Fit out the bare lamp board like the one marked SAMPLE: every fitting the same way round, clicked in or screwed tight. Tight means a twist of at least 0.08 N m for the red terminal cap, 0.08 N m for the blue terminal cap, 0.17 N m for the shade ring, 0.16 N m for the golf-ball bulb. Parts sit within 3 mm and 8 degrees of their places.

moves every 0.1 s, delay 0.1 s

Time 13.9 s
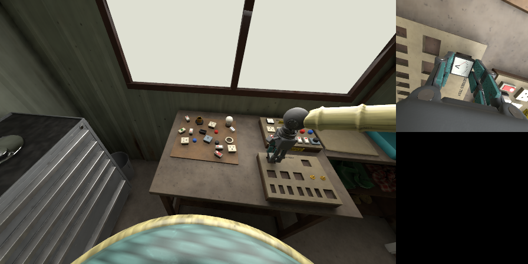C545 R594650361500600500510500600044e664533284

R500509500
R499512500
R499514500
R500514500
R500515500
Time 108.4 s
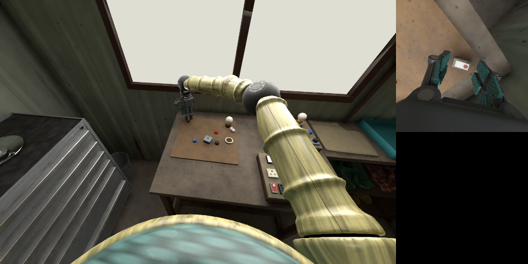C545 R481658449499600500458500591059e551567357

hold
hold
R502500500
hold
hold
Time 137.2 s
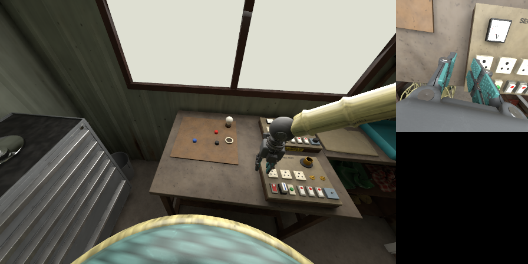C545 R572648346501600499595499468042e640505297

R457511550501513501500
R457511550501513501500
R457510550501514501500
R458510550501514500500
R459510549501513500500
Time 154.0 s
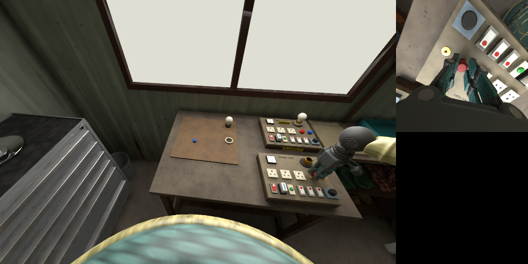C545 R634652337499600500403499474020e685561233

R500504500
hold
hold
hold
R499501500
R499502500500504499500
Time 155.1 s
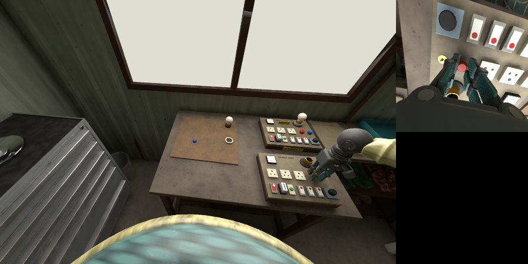C545 R634654337500600500403500524020e685561234

R500502500500551500500
R500502500500551500500
R500502500500551500500e501505498
R500502500500551500500
R500502500501551501500
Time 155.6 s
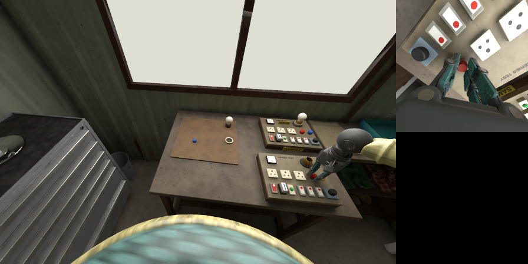C545 R634654337500600500464500593020e685561234

R500501500501551500500
R500501500500551500500
R500501500500550500500
R500501500500551500500
R500501500500551501500
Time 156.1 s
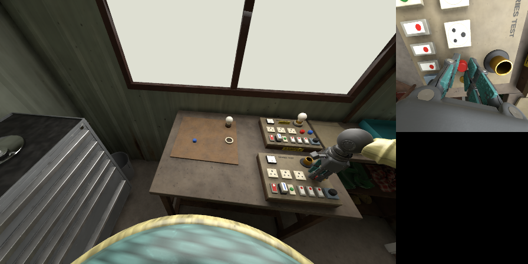C545 R634654337500600500555499583020e685562233

R500501500500551500500
R500501500500551500500
R500501500500551500500
R500501500500550500500
R500501499500550501500
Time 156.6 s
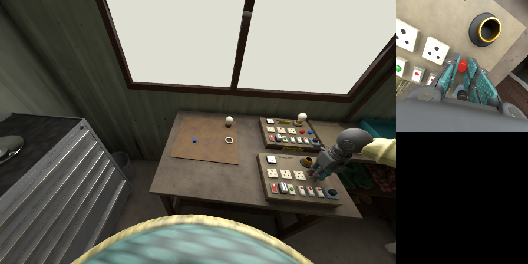C545 R634654337501600500600499502020e685561234

R500501499500551501500
R500501499500551500500
R499501500500551500500e500502501
R499501500500551500500
R500501500500551500500
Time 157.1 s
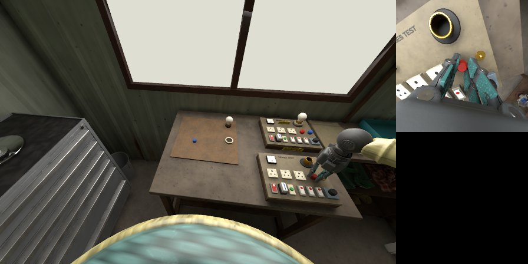C545 R634654337500600500559500420020e685561234

R500501499500550500500
R500501499500550500500
R500501499500551501500
R499501500500551501500
R499500500500546500500
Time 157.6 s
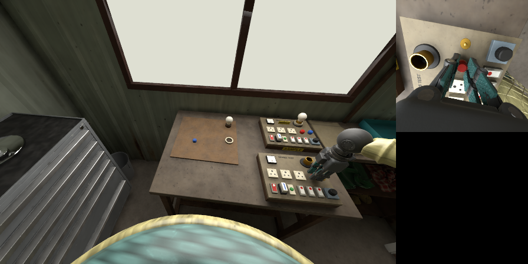C545 R634654337500600500459500409020e685562234

R499500500500527500500
R500500500500509500511
hold
hold
R499500500
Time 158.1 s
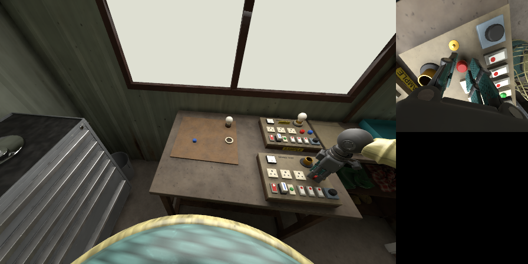C545 R634654337500600500431500428032e685562234

R499500500500495500500
R499499500500476500500
R499499500500458500500e500502500
R499500500500451500500
R500500499500451499500
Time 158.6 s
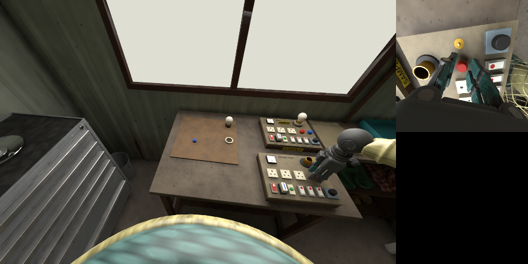C545 R634654337500600500459500409031e685562234

R500499500500450499500
R499499500500450500500
R499499500500450500500
R499500500500450499500
R499500500500450499500
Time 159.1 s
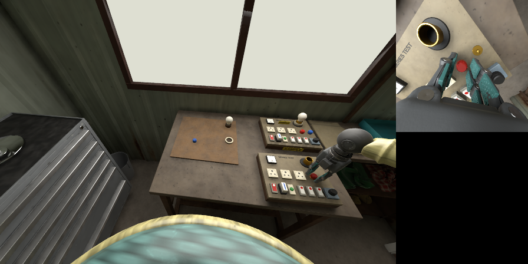C545 R634654337500600500551500414031e685561234

R499500500500450500500
R500500499500450500500e500504499
R500500499500450500500
R499500500500450500500
R499499501500450500500
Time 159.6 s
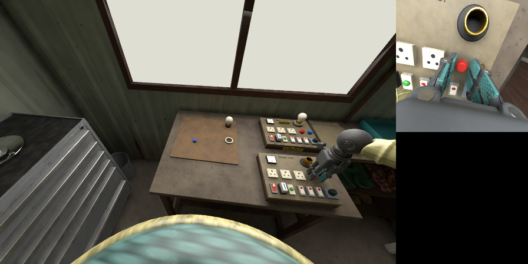C545 R634654337500600500600500501031e685562234

R499499500500450499500
R499499500500450499500
R499499500500450500500
R500500500500450500500
R500500500500450500500e501503497
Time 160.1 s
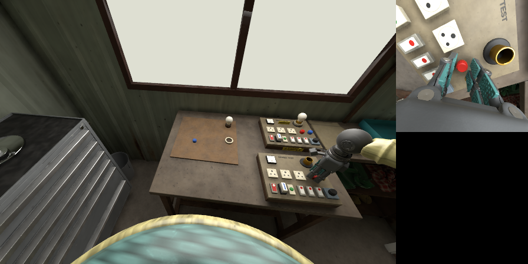C545 R634654337500600500564500577031e685561234

R499499500500449500500
R499500500500450499500
R499499500500450499500
R499499500500450500500
R500500500500450500500
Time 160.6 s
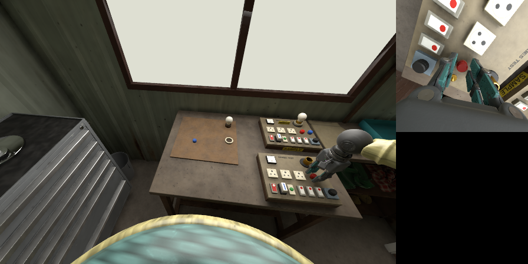C545 R634654337500600501474500597031e685562233

R500500500500450499500
R499500500500450499500
R499499500500450500500
R499499500500449500500e500503500
R500500500500450499500
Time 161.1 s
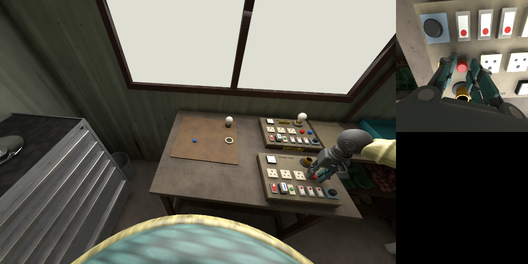C545 R634654337499600500406499535031e685561233

R500500499500456499500
R499499500500475500500
hold
hold
R500500500500500500485
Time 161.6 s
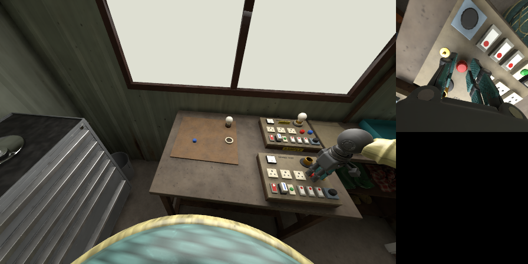C545 R634654337499600500403499475031e685561234

hold
hold
hold
R499499500500501500500
R499499500500516500494
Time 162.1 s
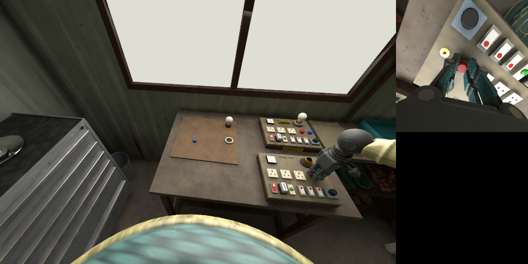C545 R634654337499600500403499475020e685561233

R499499500500536500500
R499499500500547500500
R499499500500550500500
R500499500500550500500
R500499500500550500500
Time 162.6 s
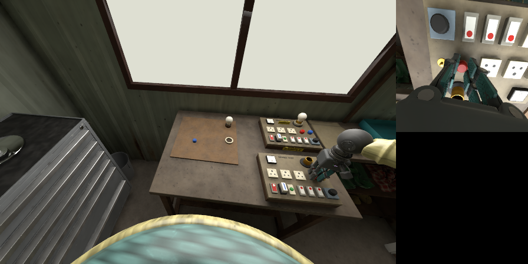C545 R634654337500600500412500547020e685561233

R500499500500550500500
R500499500500550501500
R500499500500550501500e500503499
R500499500500550500500
R500500500500550500500
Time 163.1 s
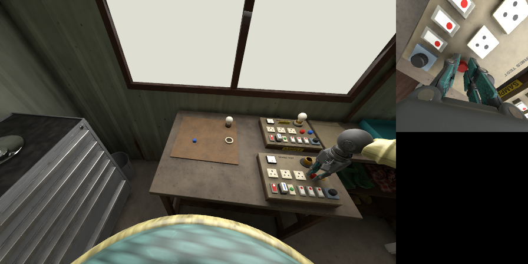C545 R634654337500600500487500599020e685561234

R500500500500550500500
R500500500500550500500
R500500500500550500500
R500500500500550500500
R500500499500550500500e500504500
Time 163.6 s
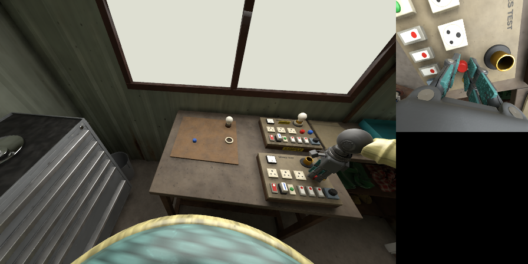C545 R634654337500600500573500568020e685561234

R500500499500550500500
R500500499500551500500
R500500499500551500500
R500500500500550500500
R499500499500550500500
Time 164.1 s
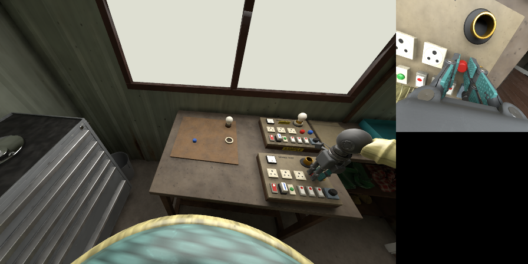C545 R634654337501600500599500488020e685562234

R499500499500550500500
R500500499500550501500
R500500499500550501500
R499500499500550500500
R499500499500550500500
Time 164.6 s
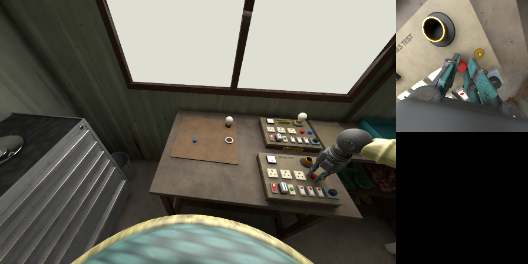C545 R634654337500600500547500412020e685561234

R499500500500550500500e501504499
R499500499500550500500
R499500499500550501500
R499500500500549501500
R499500500500533500500
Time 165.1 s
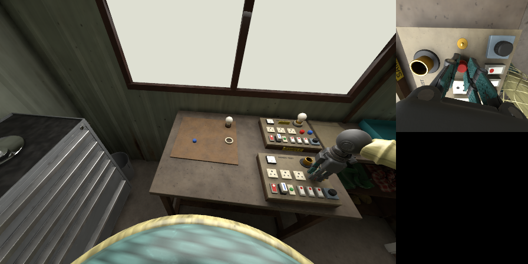C545 R634655337500600500455500411020e685563234

R499500500500513500511
hold
hold
hold
R500499500500498500500
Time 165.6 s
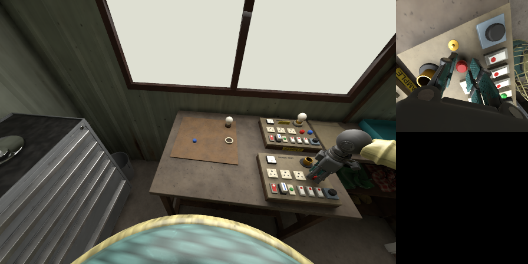C545 R634655337500600500431500428031e685563234

R500499500500483500500
R499499500500463500500
R499499500500452499500
R499500500500450499500
R499500500500450500500
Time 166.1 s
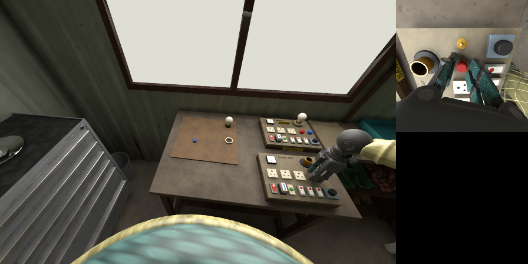C545 R634655337500600500471500404031e685562234

R500500499500450500500
R500500499500450500500
R499499500500449499500
R499499501500450499500
R499499500500450500500
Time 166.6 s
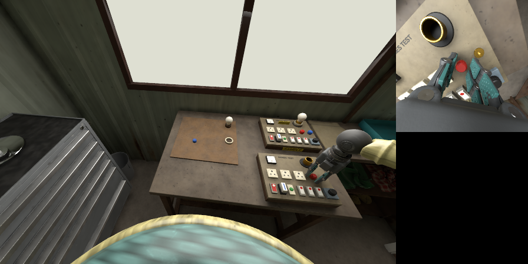C545 R634655337500600500562500422031e685562234

R500499500500450500500e500503499
R500499500500450500500
R499500500500450500500
R499500500500450500500
R499499500500450499500
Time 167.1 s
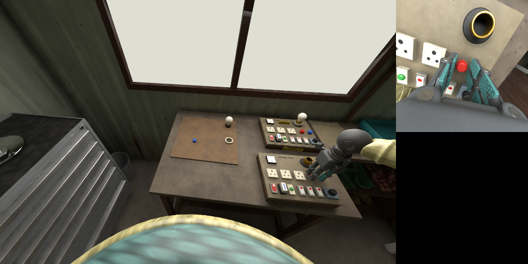C545 R634655337500600500600500505031e685562234

R499499500500450499500
R499499500500450500500
R500500500500450500500
R500500500500450500500
R499500500500450500500e500503500
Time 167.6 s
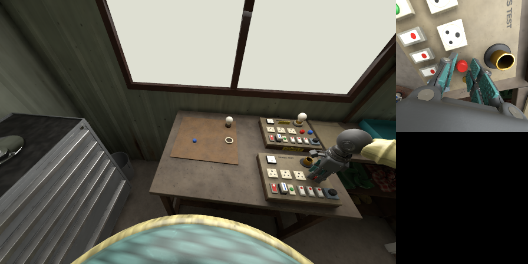C545 R634655337500600500553500585031e685561234

R499499500500450500500
R499500499500450499500
R500499500500450499500
R499499500500449500500
R499499500500450500500
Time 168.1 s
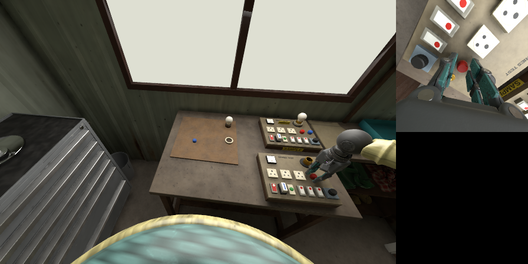C545 R634654337500600500453500588031e685562233

R499500500500450500500
R500500500500450500500
R500500500500450499500
R499499500500450499500
R499499500500452500500
